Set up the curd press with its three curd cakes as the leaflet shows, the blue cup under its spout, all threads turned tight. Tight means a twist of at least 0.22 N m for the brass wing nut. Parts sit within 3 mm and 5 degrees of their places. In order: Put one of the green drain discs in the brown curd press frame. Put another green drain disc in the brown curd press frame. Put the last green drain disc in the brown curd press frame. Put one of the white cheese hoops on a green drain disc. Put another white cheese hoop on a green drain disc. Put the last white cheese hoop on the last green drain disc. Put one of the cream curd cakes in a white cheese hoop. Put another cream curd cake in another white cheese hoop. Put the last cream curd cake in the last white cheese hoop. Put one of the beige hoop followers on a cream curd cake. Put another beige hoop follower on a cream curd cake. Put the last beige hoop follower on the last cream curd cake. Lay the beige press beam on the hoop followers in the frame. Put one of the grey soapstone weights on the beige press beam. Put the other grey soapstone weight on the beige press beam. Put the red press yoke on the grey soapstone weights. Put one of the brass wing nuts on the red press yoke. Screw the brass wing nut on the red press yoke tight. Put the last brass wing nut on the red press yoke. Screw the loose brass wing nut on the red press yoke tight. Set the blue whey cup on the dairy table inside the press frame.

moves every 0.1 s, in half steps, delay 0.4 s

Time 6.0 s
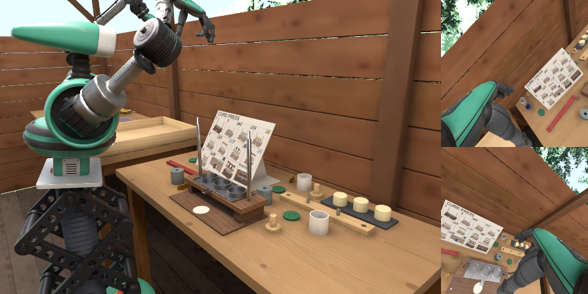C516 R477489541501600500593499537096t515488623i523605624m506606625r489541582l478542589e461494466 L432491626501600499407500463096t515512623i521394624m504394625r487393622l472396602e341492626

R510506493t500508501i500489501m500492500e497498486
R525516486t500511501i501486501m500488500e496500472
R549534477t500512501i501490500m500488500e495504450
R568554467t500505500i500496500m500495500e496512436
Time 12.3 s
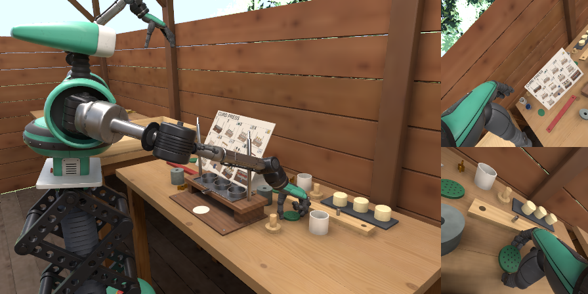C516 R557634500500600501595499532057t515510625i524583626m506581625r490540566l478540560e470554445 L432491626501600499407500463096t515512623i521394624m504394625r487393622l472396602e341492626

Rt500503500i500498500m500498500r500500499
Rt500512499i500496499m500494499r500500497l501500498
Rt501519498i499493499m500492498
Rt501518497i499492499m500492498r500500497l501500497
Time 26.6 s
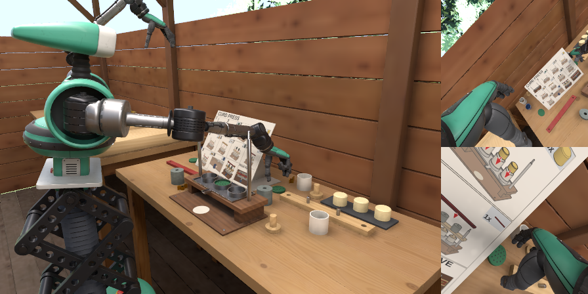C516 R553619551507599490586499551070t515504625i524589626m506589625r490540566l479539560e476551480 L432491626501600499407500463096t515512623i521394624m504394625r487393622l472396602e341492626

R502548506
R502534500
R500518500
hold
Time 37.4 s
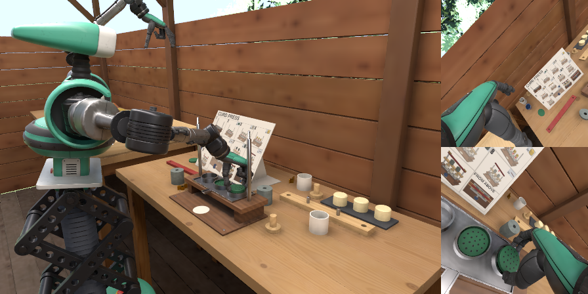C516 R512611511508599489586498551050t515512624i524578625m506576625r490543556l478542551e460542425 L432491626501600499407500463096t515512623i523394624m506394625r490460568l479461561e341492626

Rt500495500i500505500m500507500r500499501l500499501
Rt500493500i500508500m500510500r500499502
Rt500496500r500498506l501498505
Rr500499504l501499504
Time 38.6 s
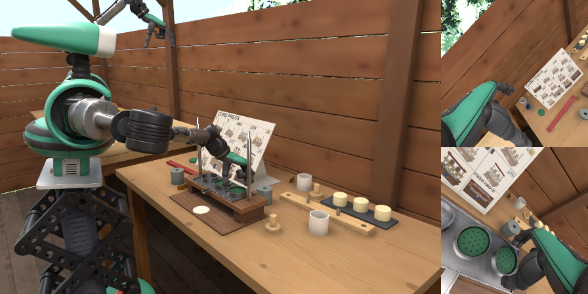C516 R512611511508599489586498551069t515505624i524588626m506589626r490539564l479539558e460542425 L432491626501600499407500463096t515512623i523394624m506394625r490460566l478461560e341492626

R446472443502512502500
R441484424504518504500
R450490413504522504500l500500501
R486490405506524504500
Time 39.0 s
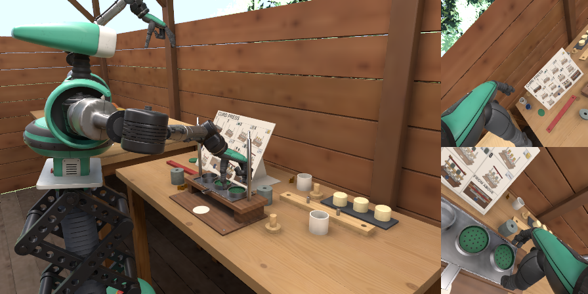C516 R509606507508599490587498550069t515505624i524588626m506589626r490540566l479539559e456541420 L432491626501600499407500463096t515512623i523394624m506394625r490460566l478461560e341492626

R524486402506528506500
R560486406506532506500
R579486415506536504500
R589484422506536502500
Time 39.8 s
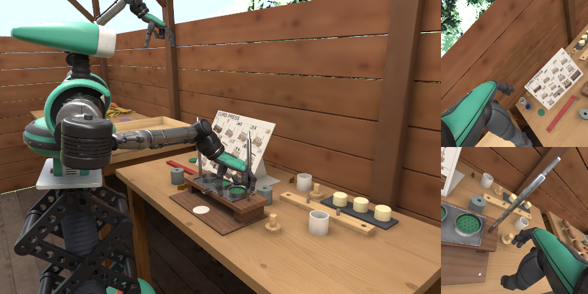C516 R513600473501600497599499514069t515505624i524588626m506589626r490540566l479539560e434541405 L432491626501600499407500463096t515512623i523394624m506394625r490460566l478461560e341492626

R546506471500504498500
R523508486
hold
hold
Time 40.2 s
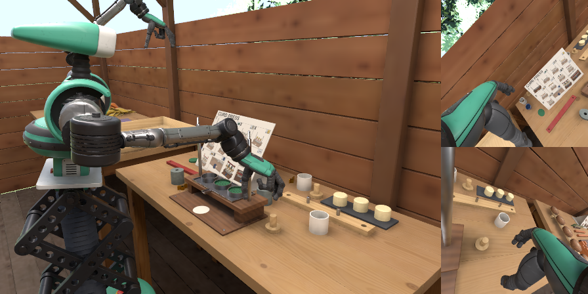C516 R529598462500600500600500500069t515505624i524588626m506589626r490540566l479539560e437541407 L432491626501600499407500463096t515512623i523394624m506394625r490460566l478461560e341492626

hold
hold
hold
L499504510500498500500
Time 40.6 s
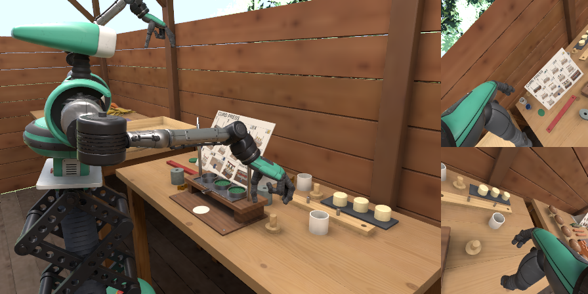C516 R533599459501600500600499499069t515505624i524588626m506589626r490540566l479539560e440541408 L432491626501600499407500463096t515512623i523394624m506394625r490460566l478461560e341492626

L498516530500494498500
L496534562500490498500
L496556592500484498500e484540527
L496582615500480498500e482554535
L496606623500480500500e483572541
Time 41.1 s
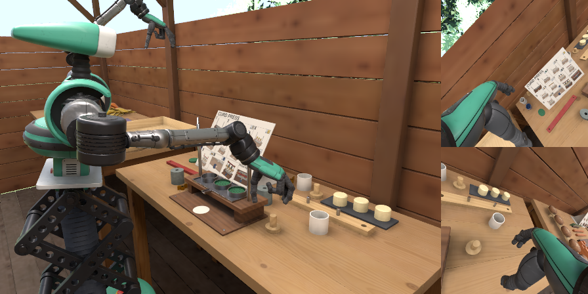C516 R533599459501600500600499499069t515505624i524588626m506589626r490540566l479539560e439541408 L432492628501600499408501462096t515512623i523394624m506394625r490460566l478461560e340493627

L502634622502484502500e489588545
L511658609502488506500e495598544
L524674587504494506500e507604544
L538680556507502508500e517606539
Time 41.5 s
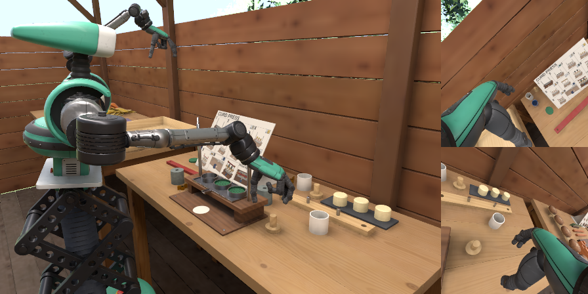C516 R533599459501600500600499499069t515505624i524588626m506589626r490540566l479539560e439541408 L432508649502600499413501451096t515512623i523394624m506394625r490460566l478461560e337504634

L551678521509510507500e528604532
L562668492509516507500e534600524
L568648467510520503500e541588519
L567624451510522501500e541578511
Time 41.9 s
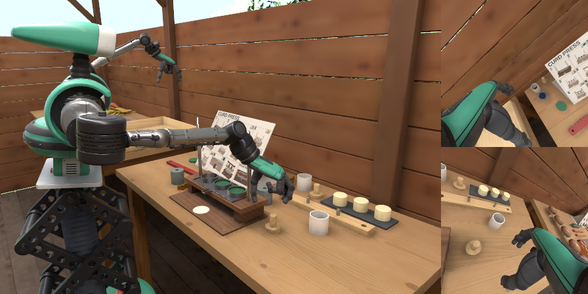C516 R533599459501600500600499499069t515505624i524588626m506589626r490540566l479539560e439541408 L436542668498600501415499447096t515512623i523394624m506394625r490460566l478461560e338525642

L562592444510522499500e541560507
L549570449508518499500e532544504
L534542462506514498500
L519520479
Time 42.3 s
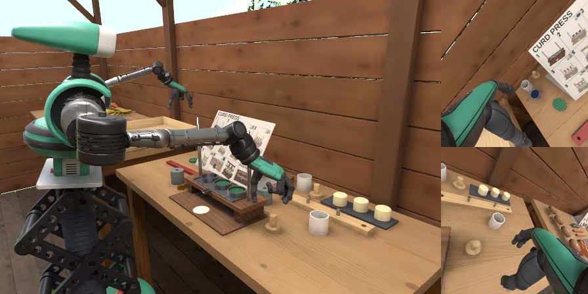C516 R533599459501600500600499499069t515505624i524588626m506589626r490540566l479539560e439541408 L449572663495600507409499458096t515512623i523394624m506394625r490460566l478461560e346543646

hold
hold
L498500500
hold
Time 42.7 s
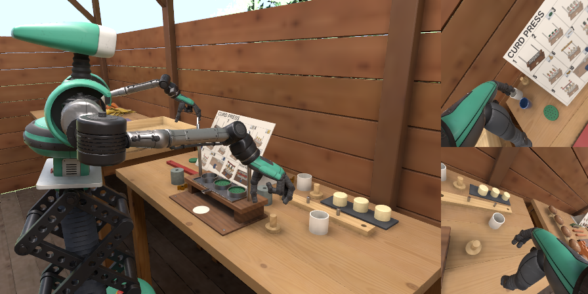C516 R533599459501600500600499499069t515505624i524588626m506589626r490540566l479539560e439541408 L457582655496599512406501467096t515512623i523394624m506394625r490460566l478461560e351550647

L500502500t500498501i500505501m500502500
L500528500t500493501i500511501m500508500
L500562500t500489501i501514501m500512500
L498594500t500488501i501510500m500512500
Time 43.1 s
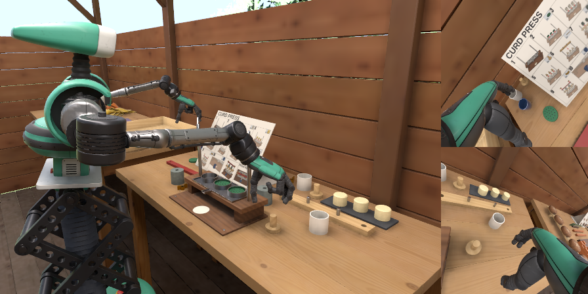C516 R533599459501600500600499499069t515505624i524588626m506589626r490540566l479539560e439541408 L457583655497599512406501467096t515512623i523394624m506394625r490460566l478461560e351550647

L498610500t500495500i500504500m500505500
L500616500t500495500i500502500m500505500
L500610498m500502500
L500590498500502500500t500485500i499507500m500507499r500499498l501500498
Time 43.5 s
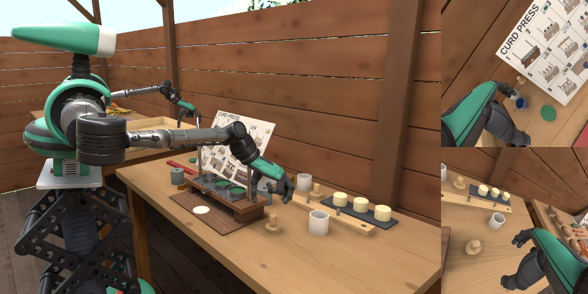C516 R533599459501600500600499499069t515505624i524588626m506589626r490540566l479539560e439541408 L457594655497599512406501467079t515501624i524409626m506406625r490460566l478461560e350551646

L498566500t500498500i500501500m500501500r500499500l501500499
L498536500i500499500
L500514500m500499501r500500501l500500501
hold
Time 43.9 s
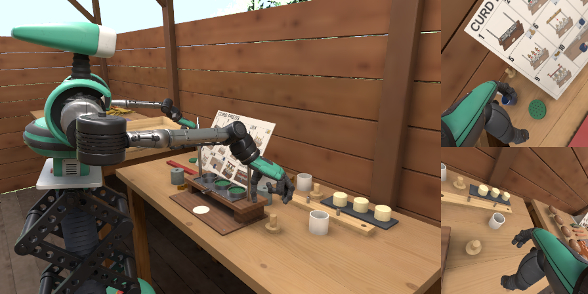C516 R533599459501600500600499499069t515505624i524588626m506589626r490540566l479539560e439541408 L457613655496599511406500467071t515496624i524411626m506409625r490460566l478461560e350556645

hold
hold
hold
hold
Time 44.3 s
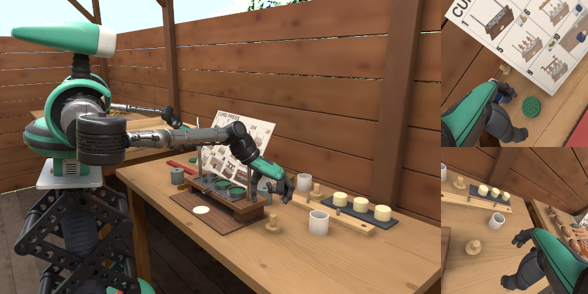C516 R533599459501600500600499499069t515505624i524588626m506589626r490540566l479539560e439541408 L457620655496599511405500468069t515495624i524412626m506411626r490460566l479461560e351559645

hold
L500498502
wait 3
L514518495
L528536492
L528554492
L518556495
L506550498
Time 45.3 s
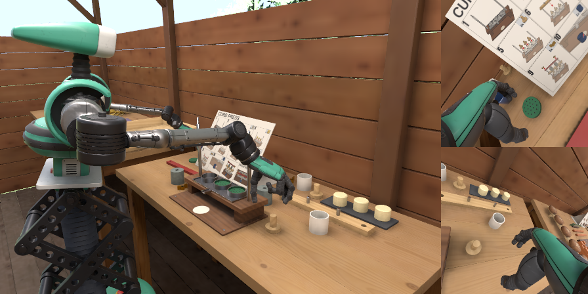C516 R533599459501600500600499499069t515505624i524588626m506589626r490540566l479539560e439541408 L458621655497599512405501468069t515495624i524412626m506411626r490460566l479461560e352560644

L500536498
L498518500
L500506500
hold
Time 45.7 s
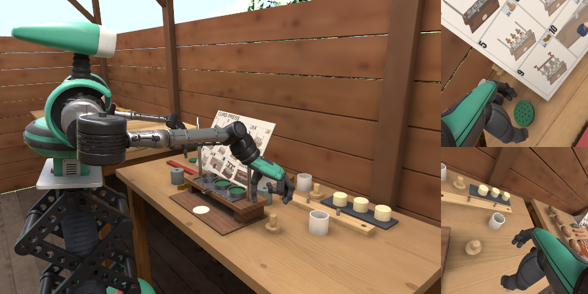C516 R533599459501600500600499499069t515505624i524588626m506589626r490540566l479539560e439541408 L462632654496599511405500468069t515495624i524411626m506411626r490460566l479461560e356569642

hold
Lt500497500i500502500m500503500
Lt500495500i500504500m500505500
Lt500495500m500505500
Lt500495500i500504500m500505500
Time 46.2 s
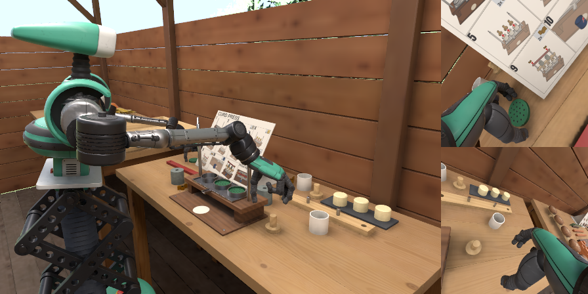C516 R533599459501600500600499499069t515505624i524588626m506589626r490540566l479539560e439541408 L462634654496599512405500468069t515495624i524412626m506411626r490460566l479461560e356570641

Lt500496500i500504500m500505500
Lt500496500i500505500m500505500
Lt500496500i500505500m500506500
Lt500501500i500505500m500501500
Li500505500m500500499
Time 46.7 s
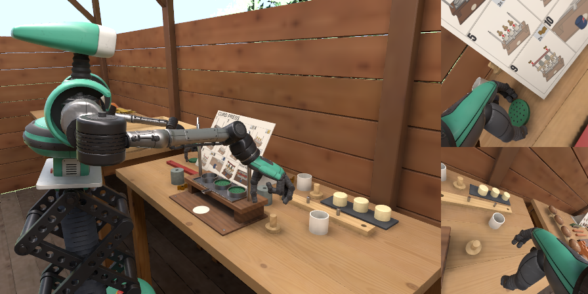C516 R533599459501600500600499499069t515505624i524588626m506589626r490540566l479539560e439541408 L462634654497599512405500468059t515490624i524415626m506417626r490460566l479461560e356570641

Li500505500
Li500505500
Lt500493500i500502500m500503500r500500499l500500499
Lt500486499i500504499m500507499r500500497l500500497
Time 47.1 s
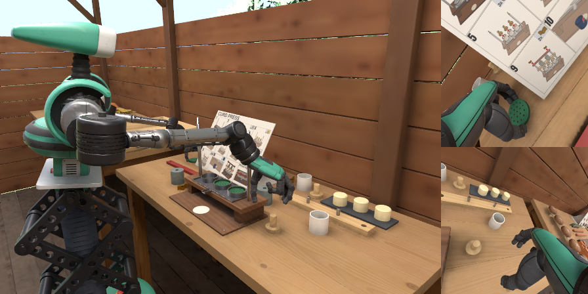C516 R533599459501600500600499499069t515505624i524588626m506589626r490540566l479539560e439541408 L462634654497599512405501468053t515489624i524421626m506421625r490460566l479461560e356570641

Lt501480497i499507498m500509498l501500497
L500496500r500500497
L500478500t501482497i499510499m500510498r500500497l501499497
L500450500
L500418500r500500497l500500498
L502394500m500509498r500500497l500500498
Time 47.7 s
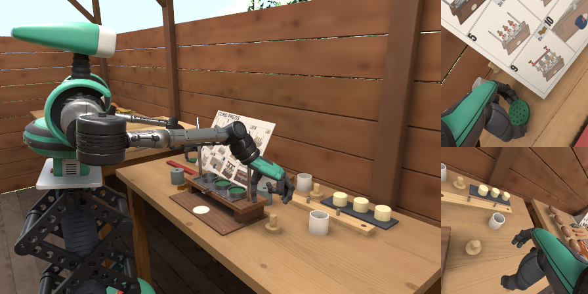C516 R533599459501600500600499499069t515505624i524588626m506589626r490540566l479539560e439541408 L462634654497599512405500468050t515487624i524422625m506422625r490460564l479461557e356570642

L504382496
L505380490r500499497l500499498
L514386475e519478509
L523392458
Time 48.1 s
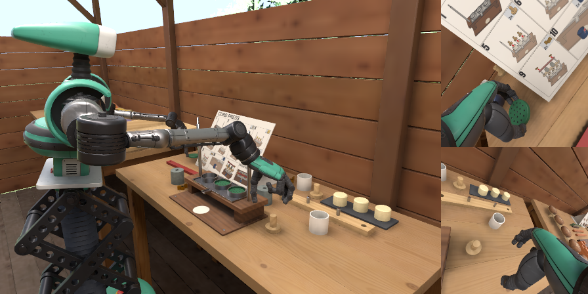C516 R533599459501600500600499499069t515505624i524588626m506589626r490540566l479539560e439541408 L462625654497599512405501468049t515487624i524422625m506423625r490460561l479460554e355566643

L534408436r499499499l500499499
L543424421
L550442408
L554454402r500498499
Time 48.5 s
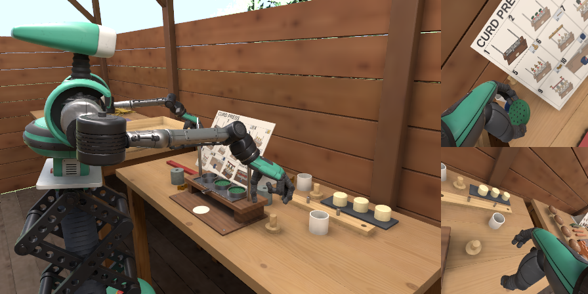C516 R533599459501600500600499499069t515505624i524588626m506589626r490540566l479539560e439541408 L464599650497599512405501468049t515487624i524423625m506423625r491459557l479460552e359560645

L553460400
L553460400
L553462398
L555466396
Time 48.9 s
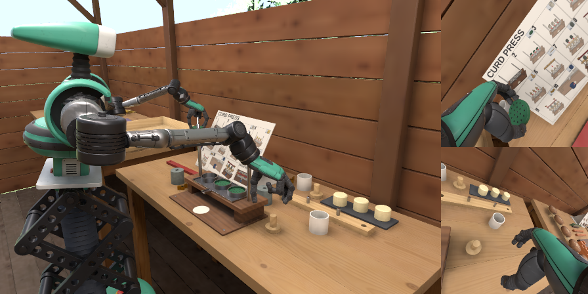C516 R533599459501600500600499499069t515505624i524588626m506589626r490540566l479539560e440541408 L472584634497599511405500468049t515487624i524423625m506423625r490458556l478459551e376566643

L555476396
L555488396e587490446
L555502394e578492443
L553512394e570496439
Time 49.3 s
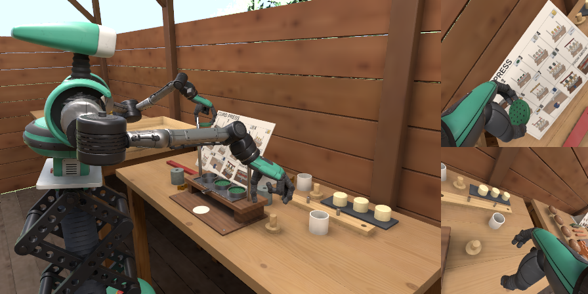C516 R533599459501600500600499499069t515505624i524588626m506589626r490540566l479539560e439541408 L483577613496599511405500468049t515487624i524423625m506423625r490457556l478459551e396567635

L551528396e562504436
L549536399e554506432
L545548399e546510431
L537550399e538500439
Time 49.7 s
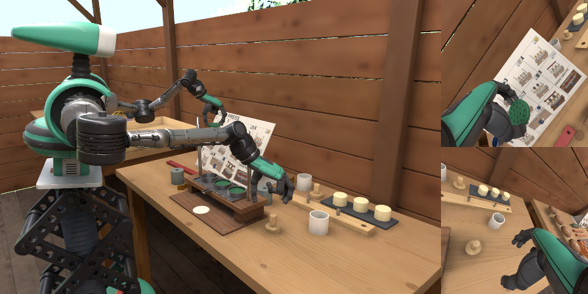C516 R533599459501600500600499499069t515505624i524588626m506589626r490540566l479539560e439541408 L492575594496599512405500468049t515487624i524423625m506423625r490457556l478459551e409566626

L519558400e531498450
L500558404e519508455
L464560414498500498500t502482498e502528470
L435554428
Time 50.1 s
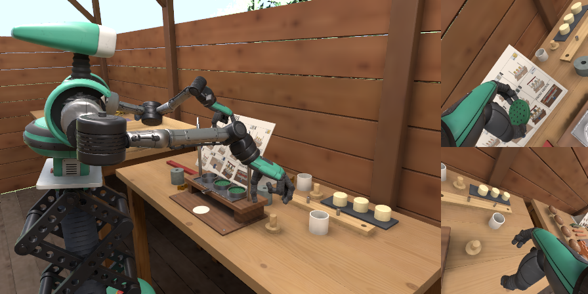C516 R533599459501600500600499499069t515505624i524588626m506589626r490540566l479539560e439541408 L502582573496599512405500468049t515487624i524423625m506423625r490457556l478459551e421566612

L418556447
L421556461
L444554476
L471546488
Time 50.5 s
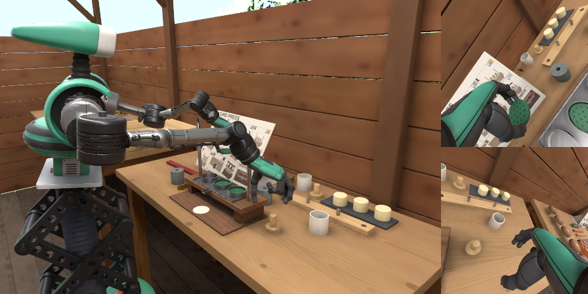C516 R533599459501600500600499499069t515505624i524588626m506589626r490540566l479539560e439541408 L502593554496599512405500468049t515487624i524423625m506423625r490457556l478459551e425568602

L490526497
L498510498
L500500500
hold
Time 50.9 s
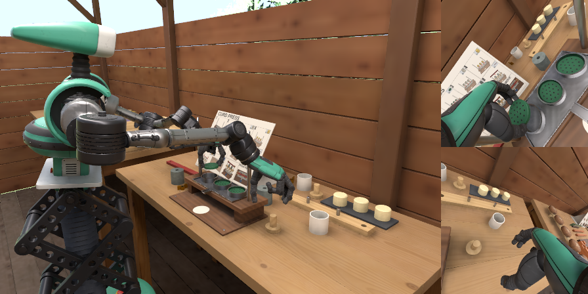C516 R533599459501600500600499499069t515505624i524588626m506589626r490540566l479539560e439541408 L487606545497599511405501468049t516487624i524423625m506423625r490457556l478459551e420578602

hold
L500508500502500502500
L500518502504500502500
L500520502
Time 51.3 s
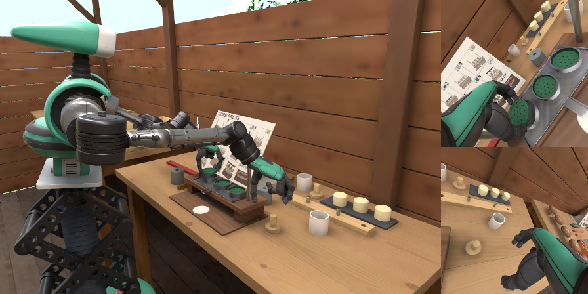C516 R533599459501600500600499499069t515505624i524588626m506589626r490540566l479539560e439541408 L486608545497599511405501468049t516487624i524423625m506423625r490457556l478459551e419579602

L500514500
L500508500
L500504500
hold
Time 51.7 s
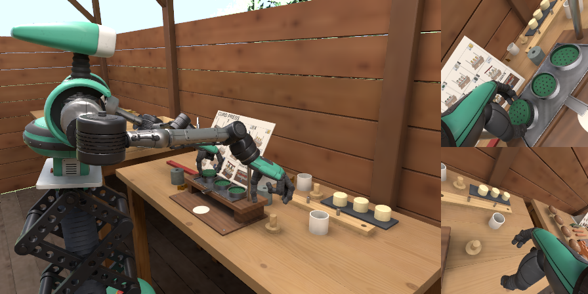C516 R533599459501600500600499499069t515505624i524588626m506589626r490540566l479539560e439541408 L486611545496599513405500468049t516487624i524423625m506423625r490457556l478459551e419579602

hold
hold
Lt500491499i499505499m500505499
Lt500501500i500501500m500501500
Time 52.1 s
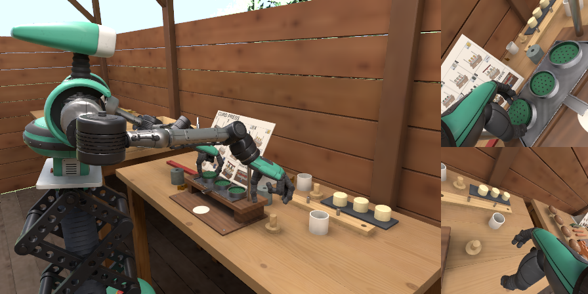C516 R533599459501600500600499499069t515505624i524588626m506589626r490540566l479539560e439541408 L487612545496599513405500468050t516488624i524422625m506423625r490457556l478459551e419580602

Li500499500m500499500
Lt500501500i500498500m500498500
Lt500501500i500497500m500497500
Lt500502500i500497500m500497500
Lt500507500i500492500m500491500r500502503l500500502
Li500491500m500491500r500501503l500501503
Lt499504500r500502506l501502506
Lr500501503
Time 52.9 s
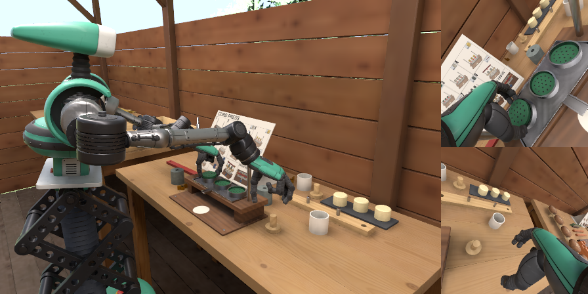C516 R533599459501600500600499499069t515505624i524588626m506589626r490540566l479539560e439541408 L487612545496599513405500468055t516490624i524420625m506420625r490457556l478459551e419580602

Ll500500503
Lr500500502l500500502
hold
Lr500500502
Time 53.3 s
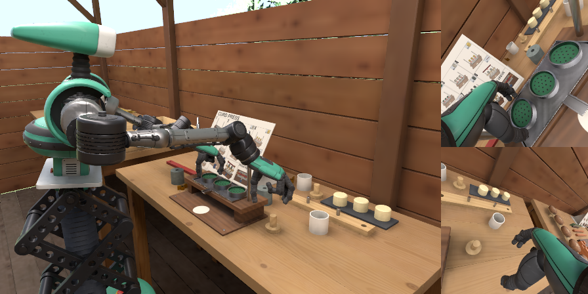C516 R533599459501600500600499499069t515505624i524588626m506589626r490540566l479539560e439541408 L487612545496599513405500468070t515496625i524411625m506411625r490459561l479460556e419580602

Lr500500502l500500501
Lr500500502
L500482500
L504456502r500501501e514480503
L516430507r500501501e522466503
L533418516e528454500
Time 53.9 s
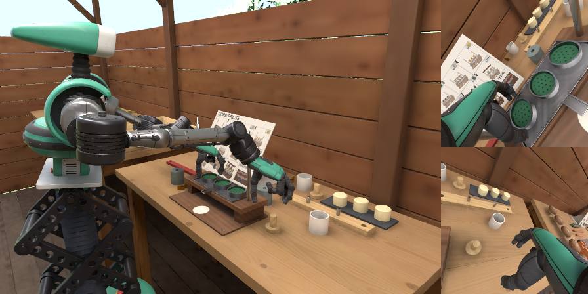C516 R533599459501600500600499499069t515505624i524588626m506589626r490540566l479539560e439541408 L487612545496599513405500468070t515496625i524411625m506411625r490459565l478461559e419580602

L554418526e530434506
L573426537e530432506
L576436553e521444509
L565442570e507460518
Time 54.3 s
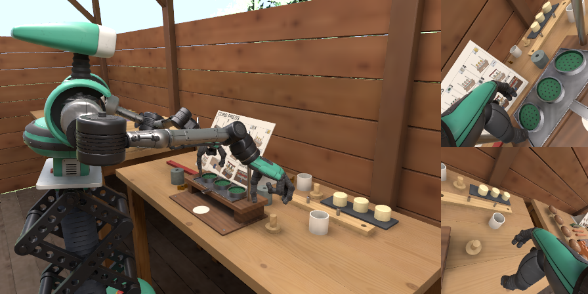C516 R533599459501600500600499499069t515505624i524588626m506589626r490540566l479539560e439541408 L490600546496599513405501468070t515496625i524411625m506411625r490460566l478461559e423574602

L544444587e494468534
L521450599e481476549
L501456604
L487458607
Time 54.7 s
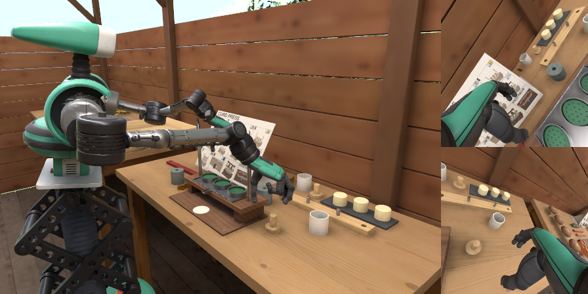C516 R533599459501600500600499499069t515505624i524588626m506589626r490540566l479539560e439541408 L504587556495599513405500468070t515496625i524410625m506411625r490460566l478461559e427562604

L481462607
L477464608502498500500
L477464608502496500500
L477464608502496500500e457480551
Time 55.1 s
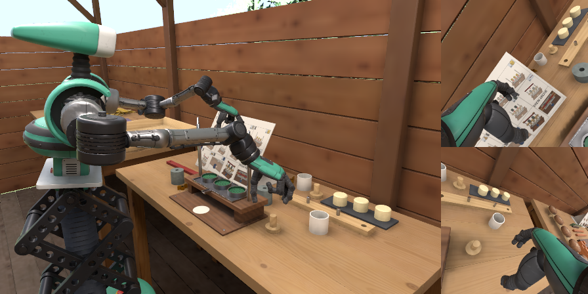C516 R533599459501600500600499499069t515505624i524588626m506589626r490540566l479539560e439541408 L506577577496599513405500468070t515496625i524410625m506411625r490460566l478461559e422558615

L477462606502496502500
L477462606502496502500
L477466606
L477470608502500500500
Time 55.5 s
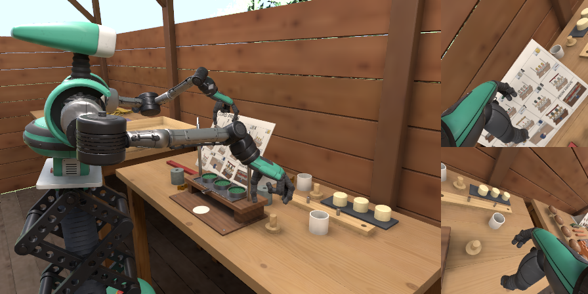C516 R533599459501600500600499499069t515505624i524588626m506589626r490540566l479539560e439541408 L502570599496599513406501466070t515496625i524410625m506411625r490460566l478461559e414556626

L477474610502502502500
L477482612502504502500
L479492614
L481502613502502500500
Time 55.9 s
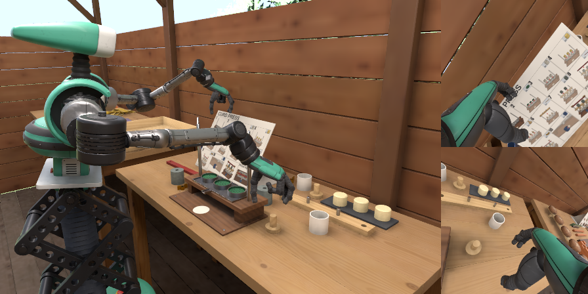C516 R533599459501600500600499499069t515505624i524588626m506589626r490540566l479539560e439541408 L497563620495599514406501465070t515496625i524410625m506411625r490460566l478461559e405553634

L481512611502502500500
L481518611
L483524611502500500500
L483528609
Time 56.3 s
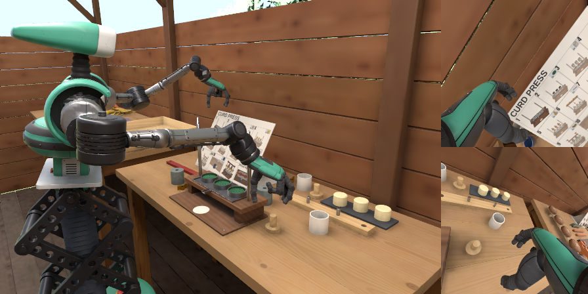C516 R533599459501600500600499499069t515505624i524588626m506589626r490540566l479539560e439541408 L494561644494599515406500467070t515496625i524410625m506411625r490460566l478461559e398551639

L483534607
L483540607
L485550599
L488566589
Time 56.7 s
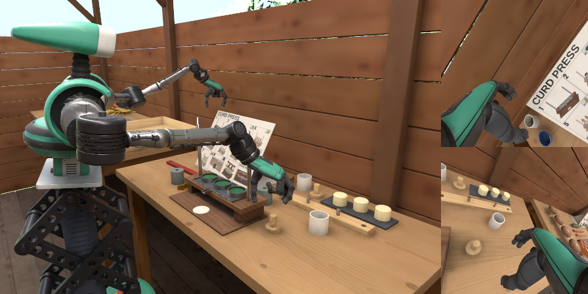C516 R533599459501600500600499499069t515505624i524588626m506589626r490540566l479539560e439541408 L491565663494599516405500467070t515496625i524410625m506411625r490460566l478461559e394551641

L491582571
L493596553
L496606530
L499610514
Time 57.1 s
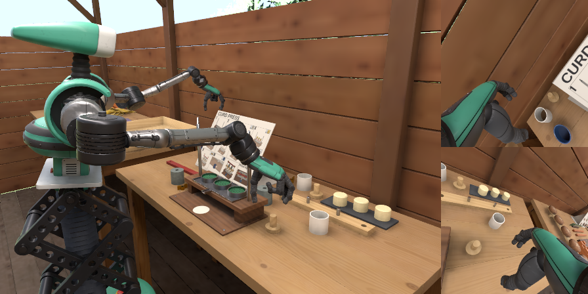C516 R533599459501600500600499499069t515505624i524588626m506589626r490540566l479539560e439541408 L488574684494599516405500467070t515496625i524410625m506411625r490460566l478461559e393552641

L500600504
L500582500
L500554498e498514496
L500526498
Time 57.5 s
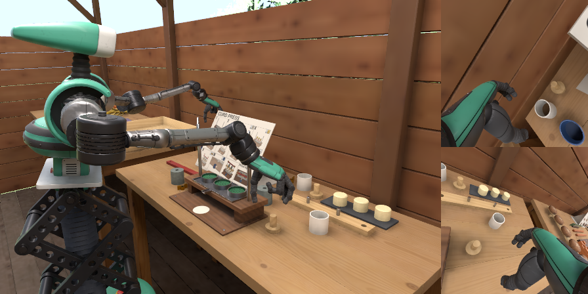C516 R533599459501600500600499499069t515505624i524588626m506589626r490540566l479539560e439541408 L487597694494599516406500467070t515496625i524410625m506411625r490460566l478461559e393558639

hold
hold
hold
L520520495
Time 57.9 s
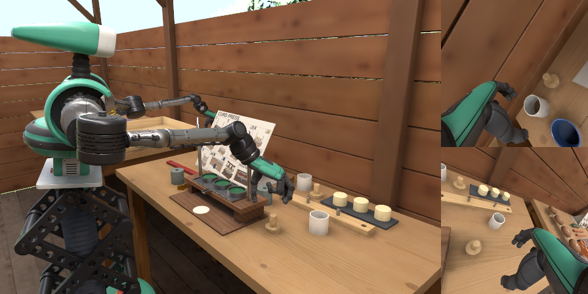C516 R533599459501600500600499499069t515505624i524588626m506589626r490540566l479539560e439541408 L487609694494599516406500467070t515496625i524410625m506411625r490460566l478461559e393562638

L535542490
L533560488
L518564493
L506558498
L502544500
